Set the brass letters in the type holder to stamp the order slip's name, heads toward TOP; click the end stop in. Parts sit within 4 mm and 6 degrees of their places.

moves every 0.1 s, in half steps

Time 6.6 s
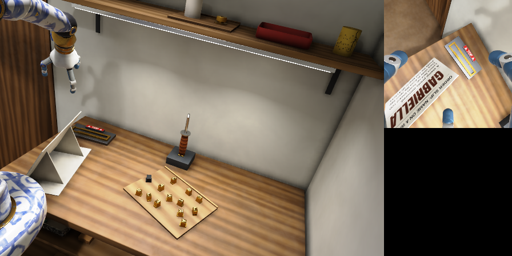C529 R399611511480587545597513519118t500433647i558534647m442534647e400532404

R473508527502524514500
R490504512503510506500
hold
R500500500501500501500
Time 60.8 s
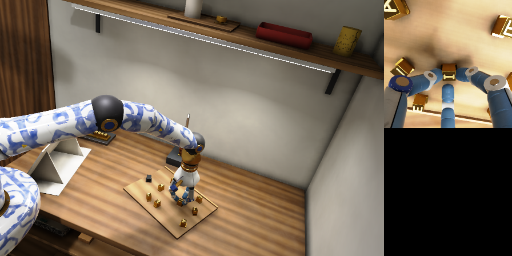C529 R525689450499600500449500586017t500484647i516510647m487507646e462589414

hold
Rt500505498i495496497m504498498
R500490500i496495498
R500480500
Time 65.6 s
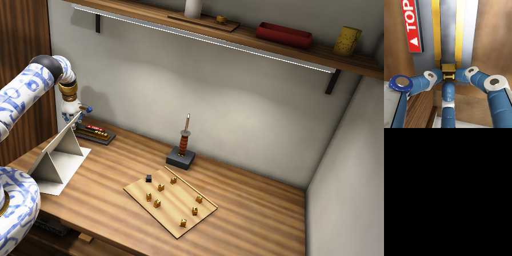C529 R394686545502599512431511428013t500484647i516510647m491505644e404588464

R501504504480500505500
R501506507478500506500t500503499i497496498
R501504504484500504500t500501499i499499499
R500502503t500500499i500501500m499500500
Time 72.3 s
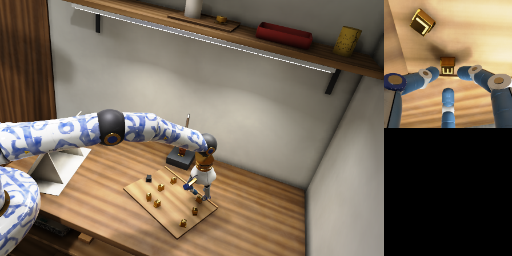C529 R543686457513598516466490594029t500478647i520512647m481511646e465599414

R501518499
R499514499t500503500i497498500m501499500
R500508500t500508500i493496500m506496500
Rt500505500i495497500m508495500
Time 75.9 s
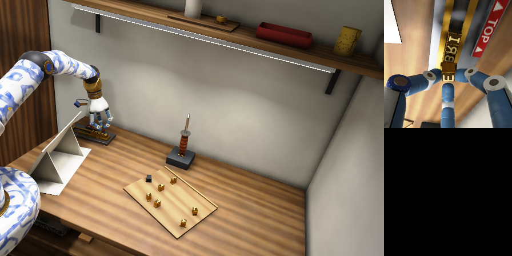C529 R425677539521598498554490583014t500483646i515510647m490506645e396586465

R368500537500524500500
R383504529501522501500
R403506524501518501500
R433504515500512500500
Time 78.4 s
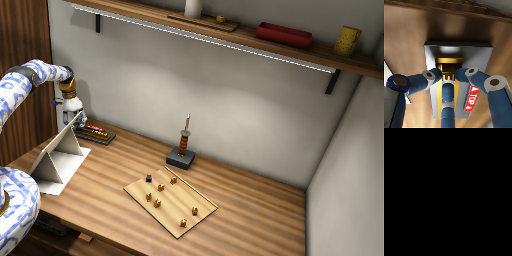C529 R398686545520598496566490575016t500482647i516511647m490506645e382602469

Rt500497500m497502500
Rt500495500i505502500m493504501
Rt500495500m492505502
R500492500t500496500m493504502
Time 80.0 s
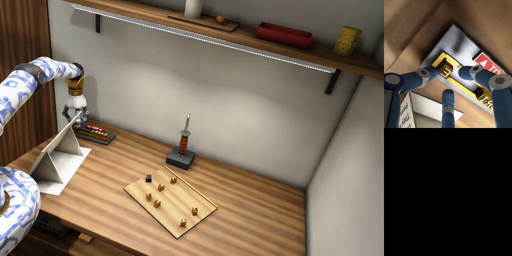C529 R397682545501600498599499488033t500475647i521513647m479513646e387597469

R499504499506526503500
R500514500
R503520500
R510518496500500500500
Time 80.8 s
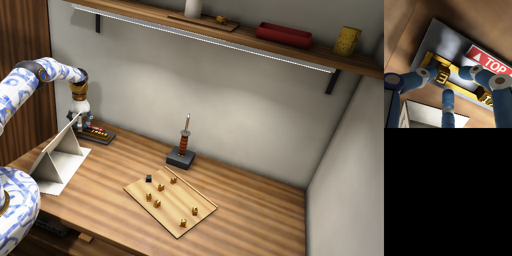C529 R402686544499600500597501477033t500475647i521513647m479513646e389596468

R537498490
R544498489
R546500488
R539500489
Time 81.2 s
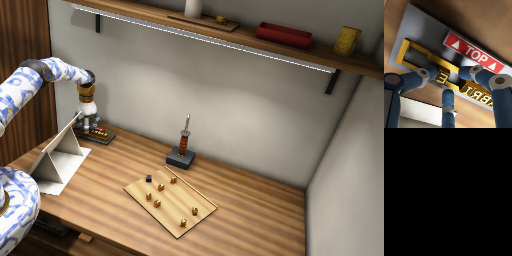C529 R411686542499600500597501477033t500475647i521513647m479513646e394594468

R526500493
R516500496
R511500498
R509498498
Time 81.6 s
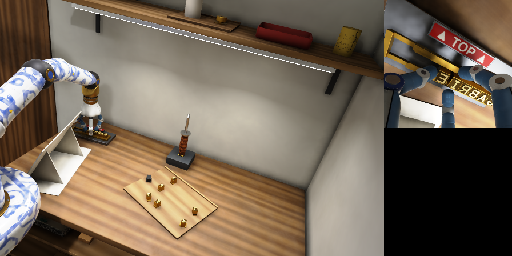C529 R415686541499600500597501477033t500475647i521513647m479513646e396594467

hold
R501500499
hold
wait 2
R500490500t500502499i497498498m502499499
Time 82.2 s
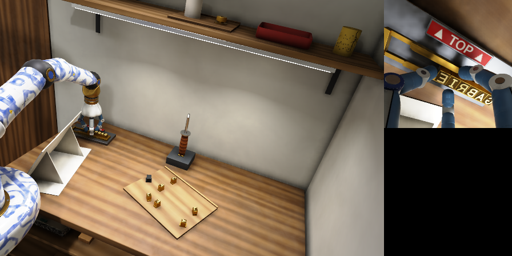C529 R415686540499600500597501477033t500475647i521513647m479513646e396593467

R501482499t500504499i495496498m504497499
R504476496500498500500
R512478489500494500500m503498499
R529484476500486500500t500499501i503502501m499501501
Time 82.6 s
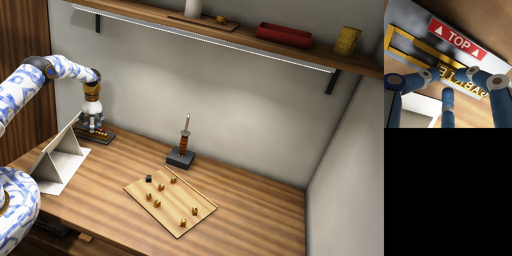C529 R417682539499600500598501479024t500478646i517509645m482510645e396590466

R550490460500476500500
R572494440500466500500i503502501
R587496423499456499500
R596498412499452499500
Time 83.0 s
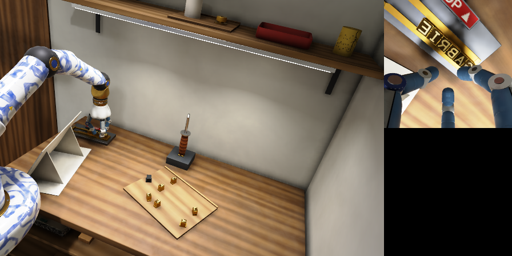C529 R430681528500600500600500502029t500477647i520511646m481511646e403579461

R599498407500450500500m499500500
R601498403500448500500
R598498402499448499500
R594500401499448499500
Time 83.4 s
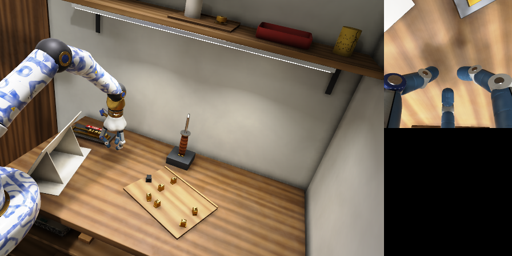C529 R451681508500600501593500538029t500477647i520511646m480511647e417570451

R594500398499446499500
R591500398499448501500
R587500396499448501500
R585500395499448499500
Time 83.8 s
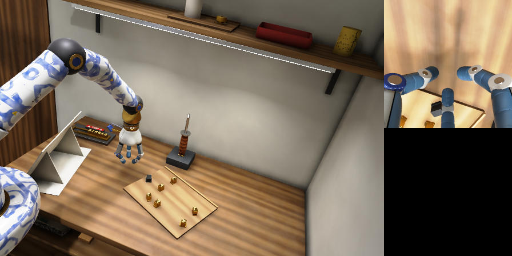C529 R470681487499600501572500570029t500477647i520511646m480511647e430565439

R586500389499448499500
R583500392499448499500
R578502393500450500500
R567508404500456500500
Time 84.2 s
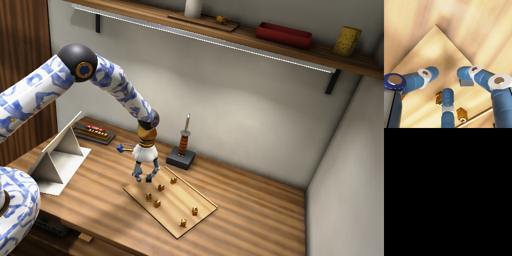C529 R487681464500600501541499591029t500477647i520511646m480511647e442563424

R553514419497464500500
R536514445497474500500
R524508464500484500500
R509502483
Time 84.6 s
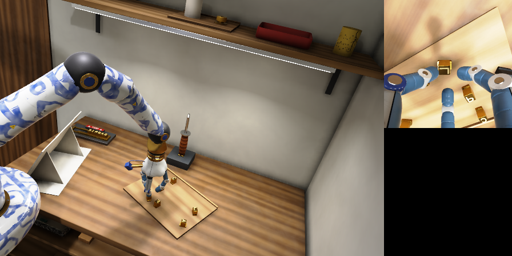C529 R496684451499600500522500598029t500477647i520511646m480511647e448565416

R503500494
R500498500499500499500
hold
R500500500
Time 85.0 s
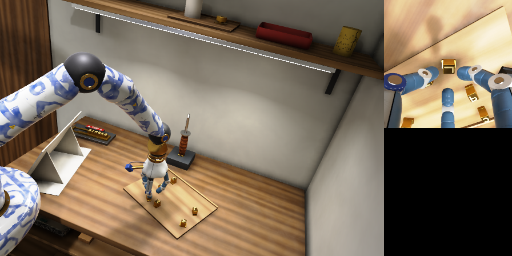C529 R496684450500600500521500598029t500477647i520511646m480511647e448564416

R501504501
R503508503500498500500
R503516503
R501520501
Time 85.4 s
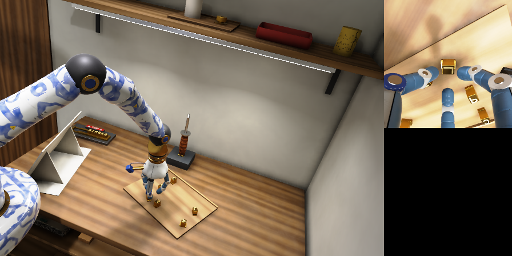C529 R497685451500600500520500598029t500477647i520511646m480511647e449566417

R500518500
R500512500t500503500i498499500m502499500
R500508500t500509500i494496500m507496500
Rt500506500i491495500m509495500
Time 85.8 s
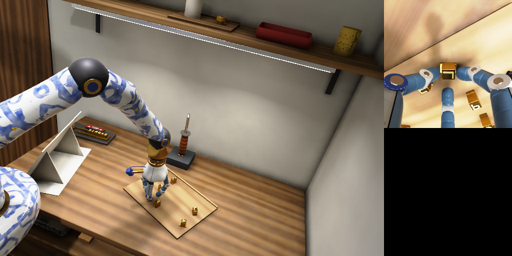C529 R497688451500600500520500598024t500480647i518510646m482510647e450568417

Rt500506500i496498500m505498500
Rt500502499i499499499m501500499
Rt500505498i496497498m503499498
Ri496496497
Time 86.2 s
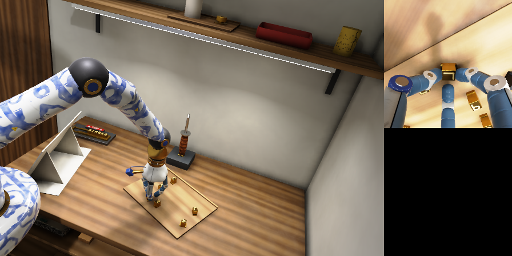C529 R497689451500600500520500598017t500484647i516510647m488507646e450568417

Rt500505498i495495497m503498499
R500492500
R500482500
R499470501
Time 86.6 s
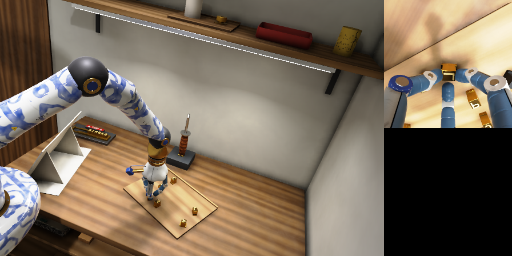C529 R497687451500600500520500598014t500484647i515510647m490506645e450567417

R497464506500498500500
R489466521500488500500
R481474542500478500500
R469480569500462500500
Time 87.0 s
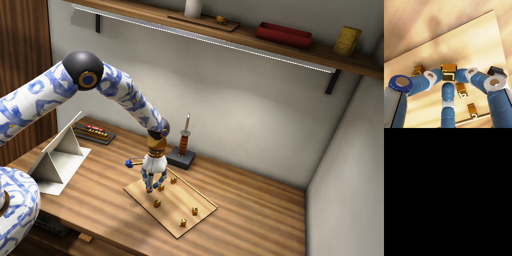C529 R495681455500600500512500599014t500484647i515510647m491506645e447563417

R456482594500448500500
R443490609500438500500
R434496617500434500500
R427498616500432500500
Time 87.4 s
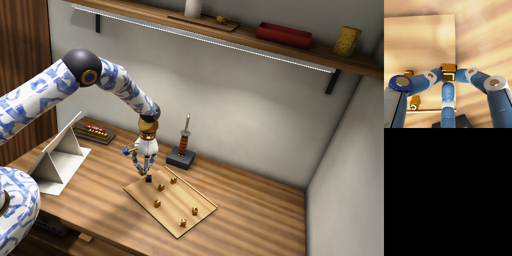C529 R483678477500600500470500595014t500484647i515510647m490506645e443566426

R421500613500430500500i497494498
R419500610500430500500
R416500604500430500500
R411498598503430500500
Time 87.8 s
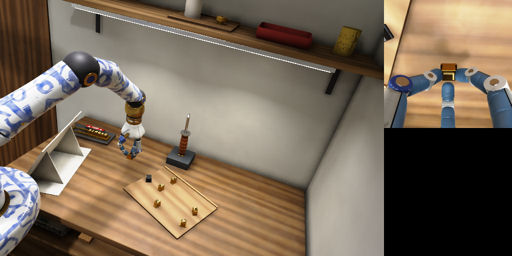C529 R467678499500600499427501569014t500484647i515510647m491506645e439572437

R405498595503430500500
R401498590503430500500
R397500586500430500500
R393500582500430500500
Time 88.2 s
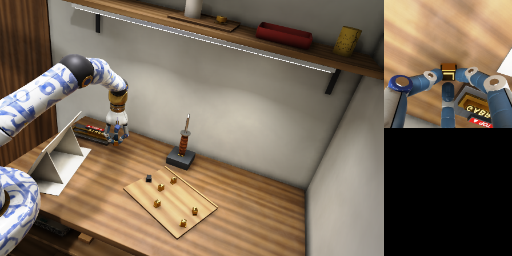C529 R446678519500600500403500524014t500484647i515510647m491506645e431578448

R390498576501430499500
R386498571503430500500
R381498568501430501500
R378500563501432501500
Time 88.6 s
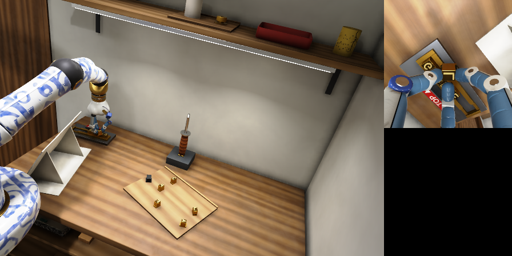C529 R422678534499600499404499473014t500484647i515510647m491506645e420586458

R377502558501432499500
R389504547501440499500
R405504538503450500500
R435504524501466501500
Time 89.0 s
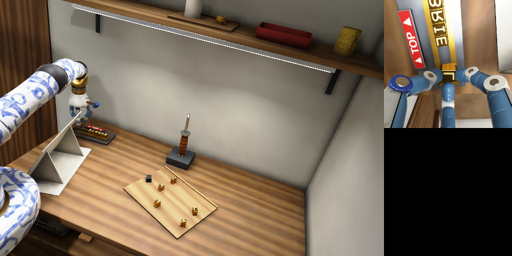C529 R399679544500600500424500434014t500484647i515510647m491506645e405596466

R460502512501480501500
R481500506501490499500
hold
hold
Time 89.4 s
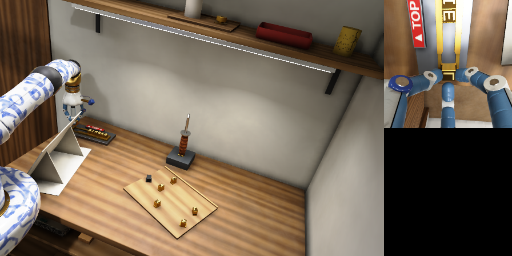C529 R394679546500600500432500427014t500484647i515510647m491506645e401598467

R500498500
hold
hold
hold
R500498500
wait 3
R500512500507502499500
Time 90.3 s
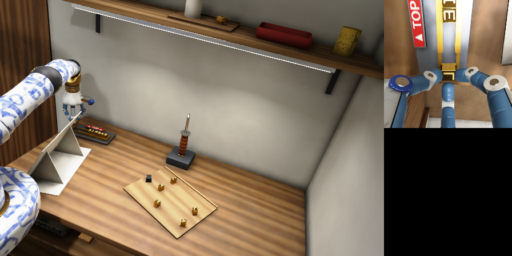C529 R393679546500600501431501427014t500484647i515510647m491506645e401598467

R500524500516502496500
R500526497520500495500
R500522494519500497500
R499516493514500498500
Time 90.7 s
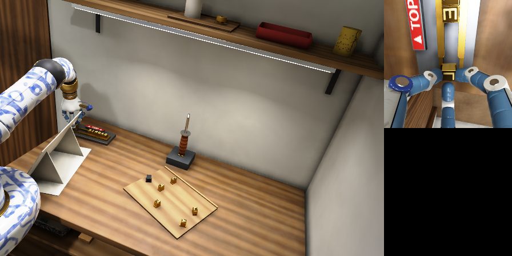C529 R393685546503599513431512429014t500484647i515510647m490506645e405591465

R500510494
R499506493
R499502493
R499502496493500501500
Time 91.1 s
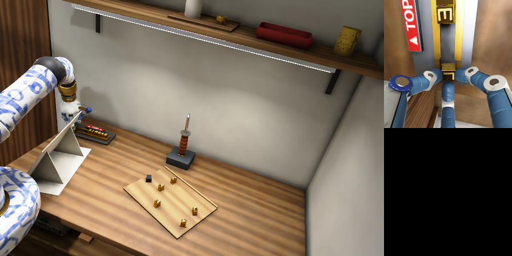C529 R393686545503599515431513429014t500484647i515509647m490506645e406588464

R500502500486500502500
R500504506480500505500
R501506507478500506500t500503499i497496498
R503504506486500505500t500501500i499499500
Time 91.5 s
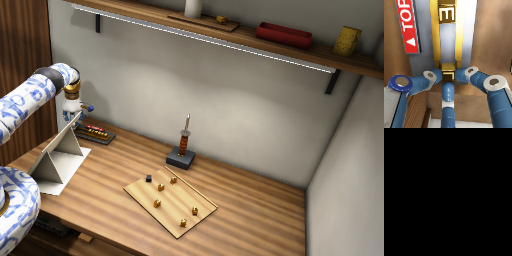C529 R393687546500600501431501428014t500483647i515509647m490506645e403599467

Rt500499500i501500500
R500500500i501501500m499501500
R500500500t500498500i502501500m498501500
R507498499t500498500i503501500m497502500
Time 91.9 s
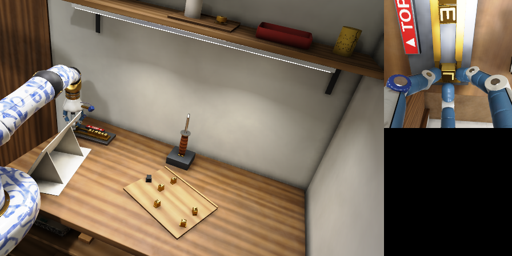C529 R394687546500600500431500428018t500481648i517510647m489506645e402602468

R514496495t500494500i505503500m493504501
R519496494t500494499i505503500m491505501
R523496493i503501500m492505501
R524498494
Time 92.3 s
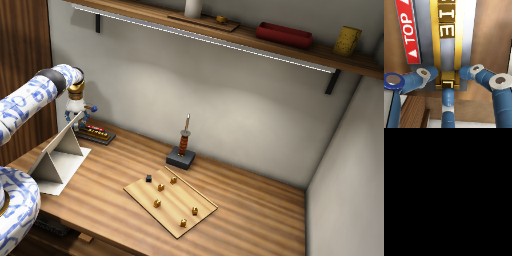C529 R398686545500600501431500428032t500475647i522513647m481511646e405600467

R524498494m497502501
R527500494
R530500491
R532500490
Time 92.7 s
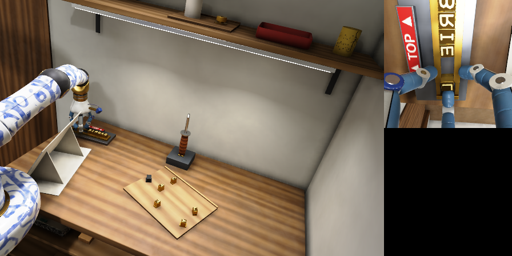C529 R403686543500600501431500428034t500475647i522512647m479513647e408598466

R534498490
R533500492
R527500494
R520500495
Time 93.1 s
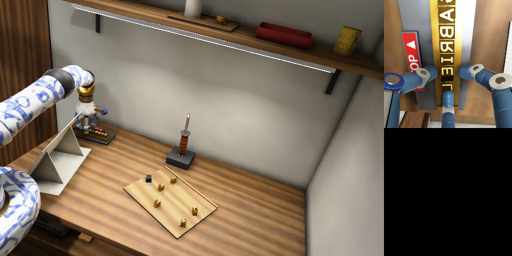C529 R410686542499600501431500428034t500475647i522512647m478513647e412597464

R513498496
R509498498
R506500497
R504500499
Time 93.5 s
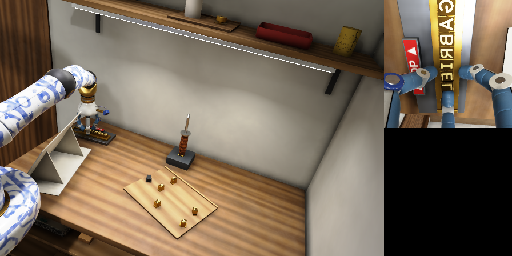C529 R411686541500600501431500428034t500475647i522512647m478513647e413597464

hold
hold
hold
R500492500t500502499i497498499m502498499
R501482499t500504499i495497498m505497498
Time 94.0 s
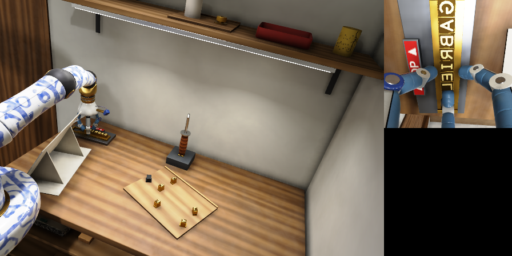C529 R411686541500600501431500428033t500475646i521512647m479513647e413597464

R504476496499502499500t500501500i498499499m502499499
R513478491499506501500t500502500i497498499m503498499
R531484480499518501500
R554488467500530500500t500501500i500500501m500500501
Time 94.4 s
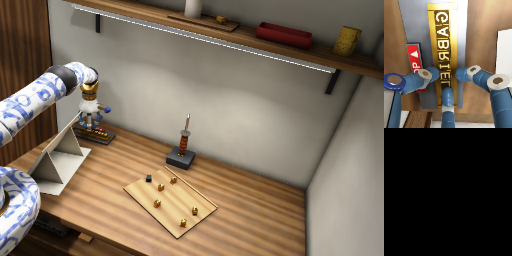C529 R414682539499600500427500432025t500478646i517510645m482510645e416593462

R580492448501544501500t500499500i502502501m498501501e561458460
R596496436501556504500t500499501
R609496427500564503500
R613498422500566503500
